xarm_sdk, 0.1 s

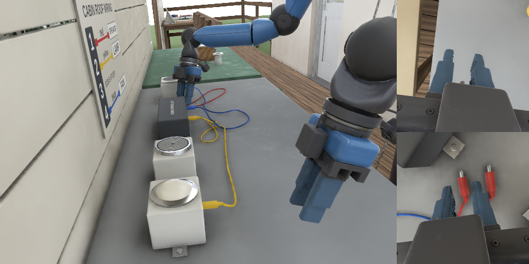R 584 -311 38, 22 26 -94, 76 -65 0, 26. L 429 421 98, 34 0 -94, 1 -100 0, 26. Base. Camera 590 772 383, -4 -91 -40, -99 8 -8
right.set_servo_cartesian([584.3, -310.8, 37.7, -179.8, -20.0, 49.0])
right.set_gripper_position(236)
left.set_servo_cartesian([428.8, 421.4, 98.1, -180.0, -19.8, 0.6])
left.set_gripper_position(236)
base.move(0.0, 0.0, 0.0)

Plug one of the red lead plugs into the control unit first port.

right.set_servo_cartesian([586.0, -309.1, 21.4, -180.0, -20.0, 49.0])
left.set_servo_cartesian([428.5, 421.6, 98.2, -180.0, -19.8, 0.6])
base.move(0.2, 0.0, 0.0)
